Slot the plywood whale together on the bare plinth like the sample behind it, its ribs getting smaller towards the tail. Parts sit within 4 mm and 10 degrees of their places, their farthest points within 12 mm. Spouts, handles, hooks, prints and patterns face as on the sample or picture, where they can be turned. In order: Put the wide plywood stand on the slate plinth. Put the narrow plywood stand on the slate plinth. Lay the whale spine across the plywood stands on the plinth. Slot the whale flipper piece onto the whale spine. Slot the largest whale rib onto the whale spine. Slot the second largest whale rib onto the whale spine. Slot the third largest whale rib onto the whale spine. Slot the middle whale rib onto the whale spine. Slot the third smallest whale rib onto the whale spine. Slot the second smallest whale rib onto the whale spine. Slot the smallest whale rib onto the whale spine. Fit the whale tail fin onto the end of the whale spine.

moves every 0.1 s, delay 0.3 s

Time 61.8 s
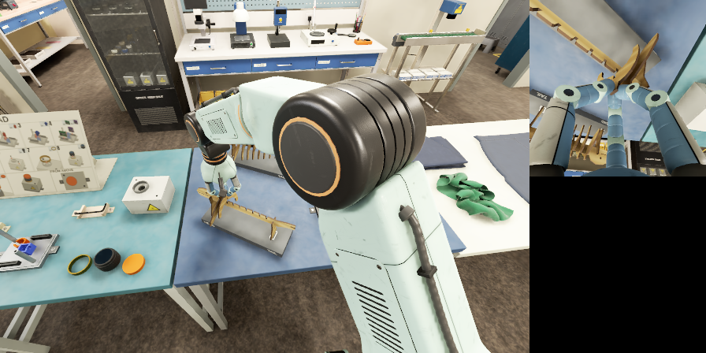C547 R468629356501600508403499524001t500487646i501504644m492500647e518532291

hold
Rm515496492
R500500500500499499500i494493495
R499501500499496499500
R499501500497492499500t500507496
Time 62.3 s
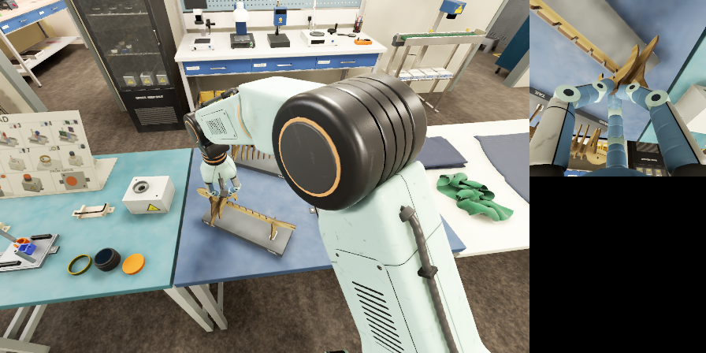C547 R468629356500600508402499522001t500487646i501504644m492500647e518531290

R500502501497492499500m514496492
R500503501498494499500
R499503500
R499503499500499500500
Rt500507497
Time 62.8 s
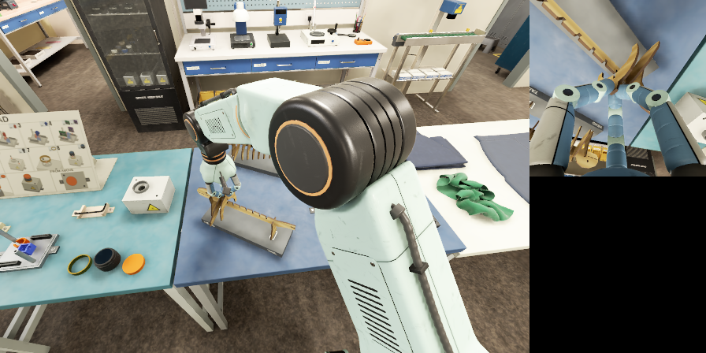C547 R468630356502600505401501511001t500487646i501504644m492501647e517533292

Ri494493496
hold
hold
R501503500499501502500t500512494i488490491m520493487
R502505501499501503500t500517491i482487485m526489481
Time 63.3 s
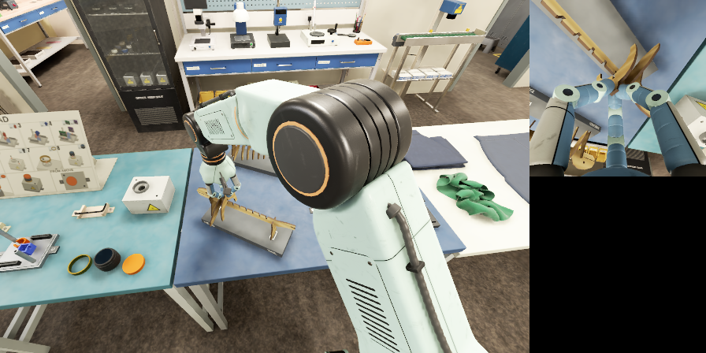C547 R468631356502600505400501510001t500487646i501504644m492501647e517533292

R502507501499501503500i482486485
R500508500
R500509500
R500509500
R500510500m526490481
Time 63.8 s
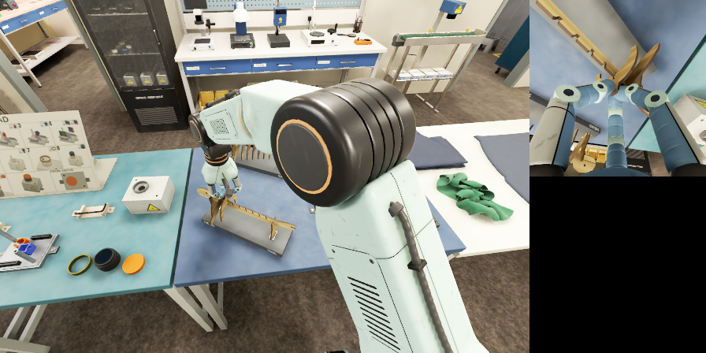C547 R468633356498600503401498511000t500488645i499503643m492500647e517533293

R500511500
R500509500
R500507500
Rt500517491
hold
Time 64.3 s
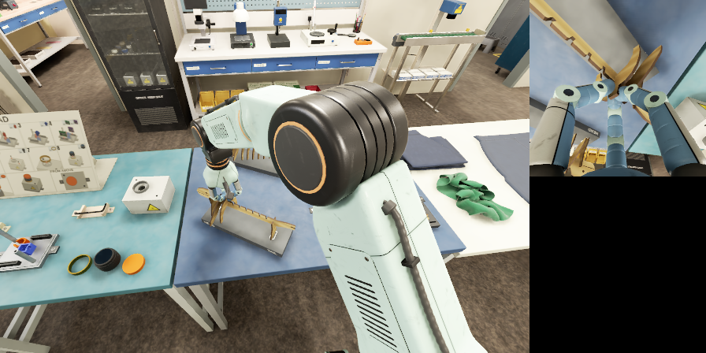C547 R468636356498600503401498511000t500488645i498503643m492499647e517535294

hold
R500502500t500509496i492493494m514495492
R500500500t500500499i499500500m501500500
Rt500498500i502501500m499501500
Rt500496500i504501500m497502499
R500498501i504501500
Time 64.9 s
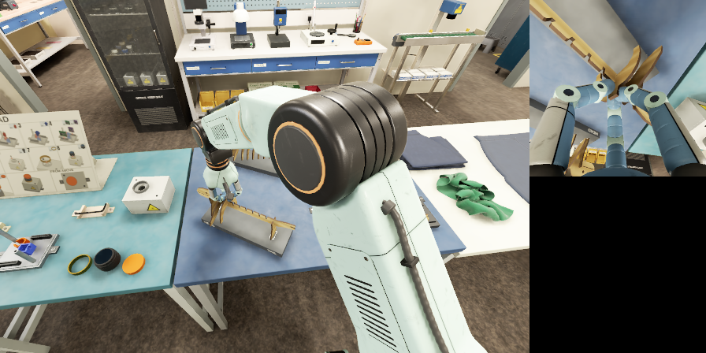C547 R468636356498600503401498511002t500487646i498504643m491500647e517535294

R500495501500501500500
R500492500500505500500i507502501m497504500
R500489500499510500500t500502500i509502502m498505500
R500489500499516499500i508502502
R500491500499519499500t500501501i506501502m499503500
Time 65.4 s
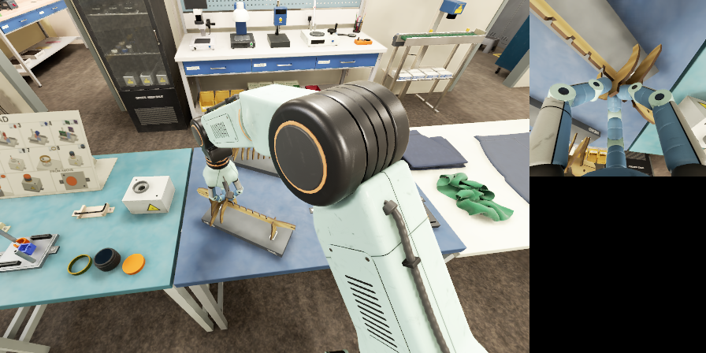C547 R468634356498600503401498514008t500483646i503506643m487502646e517534293

R501494501499516499500
R502496502499511499500m500501500
R502498501499506500500i502500501
R501500500500502500500
hold
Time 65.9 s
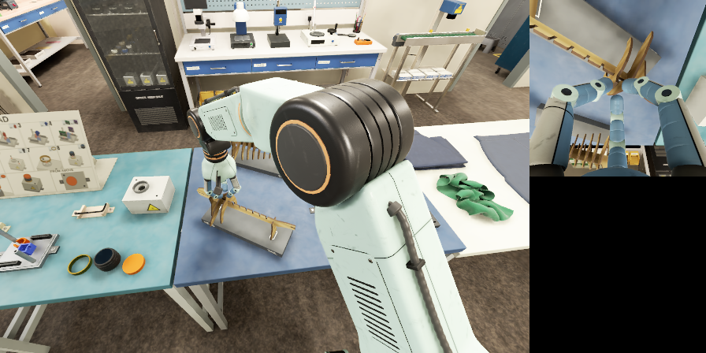C547 R469630357500600502409500541015t500484647i512508646m486507646e517534293

hold
Rt500505500i496498500m504498500
hold
Rt500505500i495498500m504498500
Rt500505500i495497500m504498500
Rt500505500i496497500m504498500
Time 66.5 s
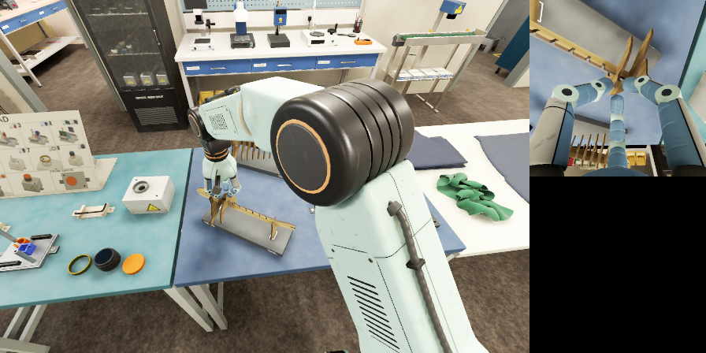C547 R469630357500600502410500543011t500487647i512507647m487507647e518534293

Rt500505500i495497500m505498500
Rm505498500
Rt500503498i496498498m503498498
Rt500506497i493495496m506496496
R500502500
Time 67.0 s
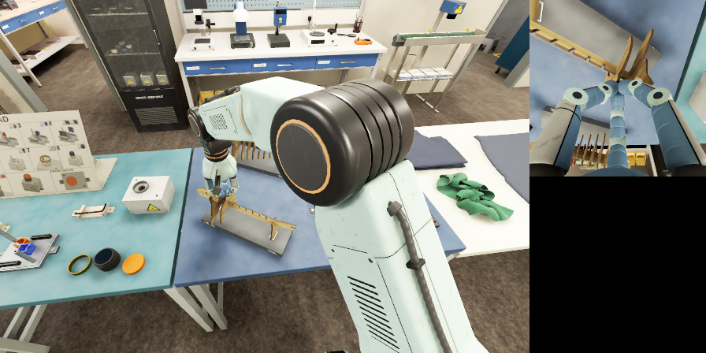C547 R469630357500600502410500543000t500493648i507504648m492505647e518534293

R500505500
R500507500m506497497
R500507499
R500508499t500516491i480488486m519489487
R499508499t500526482i469481471m531482473
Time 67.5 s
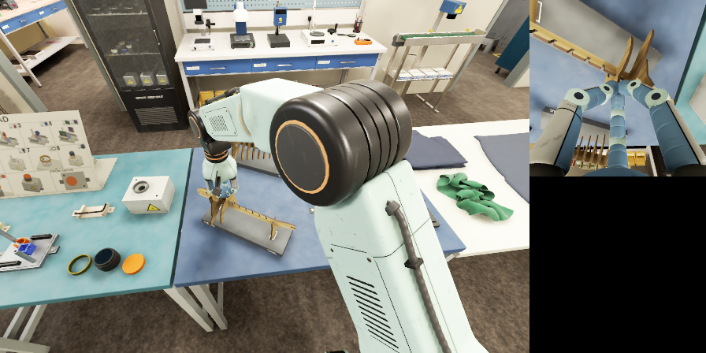C547 R469631357500600502410500543000t500494647i506504648m493504647e517534293

R499506500t500531476i463478462m536479464
hold
hold
R500500500t500525481i468480468m531481470
R500495500t500507492i486490486m514491487
R502490500t500484500i510504498m490505499
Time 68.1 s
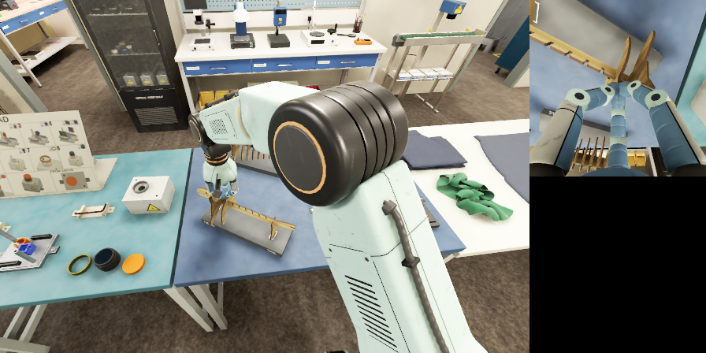C547 R469633356500600502410500543000t500496646i504505647m494504646e517534294

R507487500t500478501i519510500m482510501
R521487502500502500500t500480502i518510502
R534488503500504500500
R546492503499508500500
R554495503499513500500
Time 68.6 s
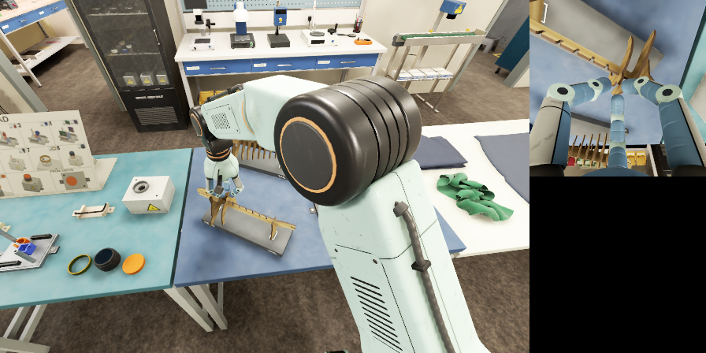C547 R473628357500600502410500544030t500475646i519511646m481511646e520531292

R556499503499515500500m499501500
R556501504499515499500
R557503504499516499500
R556504504500516499500
R557504504500515499500
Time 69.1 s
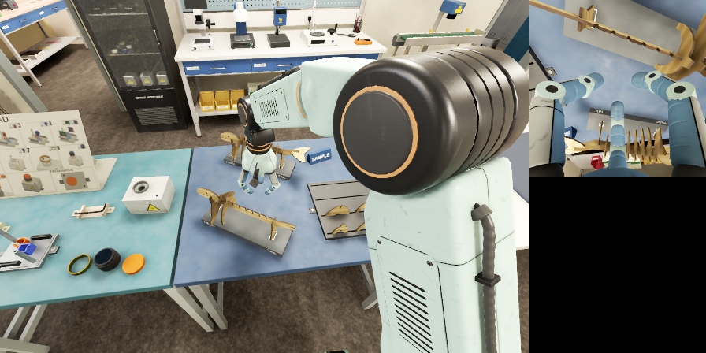C547 R502626359500600500422500563039t500472646i524514647m476514647e534524289

R557505503499515499500
R557506504499516499500
R556506504499516499500
R556507504499515499500
R556507504500515499500
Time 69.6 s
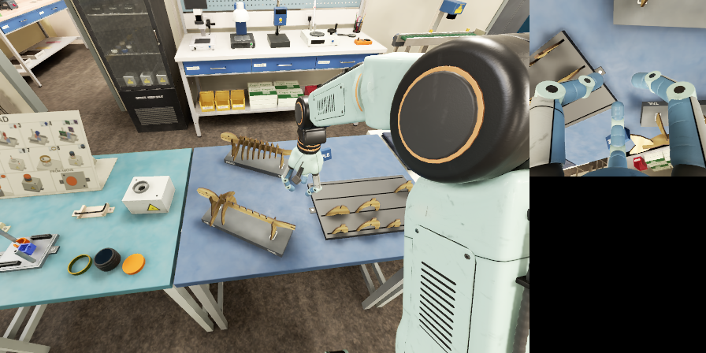C547 R533628361500600499445501583040t500472646i524514647m476514647e545522288

R556507504500516499500
R556508503499516499500
R555510503499515499500
R554510504500514499500
R549511503500510499500
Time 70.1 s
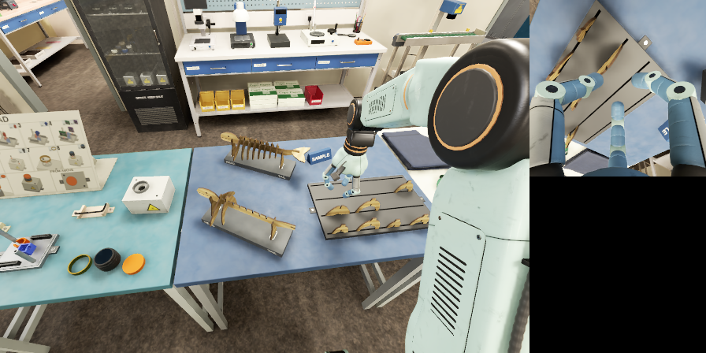C547 R564632364500600497472503596040t500472646i524514647m476514647e556525292

R540511502500505499500
R526510502500502499500
R513508501
R505505500
hold
